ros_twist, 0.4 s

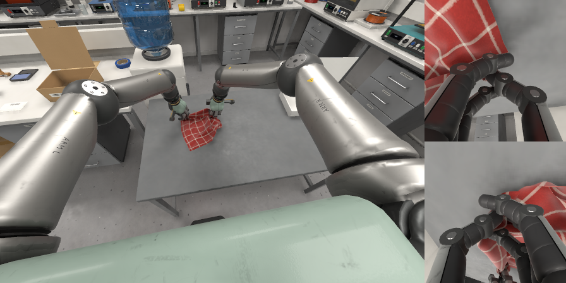R 750 -132 822, 32 9 -94, -95 2 -31, 0, tips 0 1 140, 23 -9 140, 0 14 149, -23 -11 141. L 752 56 824, 26 -11 -96, 43 90 1, 0, tips 0 -4 141, 23 12 140, 0 -15 149, -23 7 141. Base. Head -10 55. Camera 128 -13 1427, 56 -10 -82, -17 -98 0

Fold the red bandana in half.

right_twist: {linear: {x: 0.000, y: -0.002, z: 0.000}, angular: {x: 0.00, y: 0.00, z: 0.00}}
right_gripper: {position: 0.010}
right_thumb: {thumb_x: 0.000, thumb_y: -0.081, thumb_z: 0.030}
right_index: {index_x: 0.000, index_y: 0.070, index_z: 0.016}
right_middle: {middle_x: 0.000, middle_y: 0.073, middle_z: 0.015}
right_ring: {ring_x: 0.000, ring_y: 0.070, ring_z: 0.016}
left_twist: {linear: {x: 0.000, y: 0.002, z: 0.000}, angular: {x: 0.00, y: 0.00, z: 0.00}}
left_gripper: {position: 0.008}
left_thumb: {thumb_x: 0.000, thumb_y: 0.091, thumb_z: 0.033}
left_index: {index_x: 0.000, index_y: -0.070, index_z: 0.016}
left_middle: {middle_x: 0.000, middle_y: -0.068, middle_z: 0.014}
left_ring: {ring_x: 0.000, ring_y: -0.074, ring_z: 0.015}
cmd_vel: {linear: {x: 0.000, y: 0.000}, angular: {z: 0.000}}
head: {pan: 0.00, tilt: 0.00}
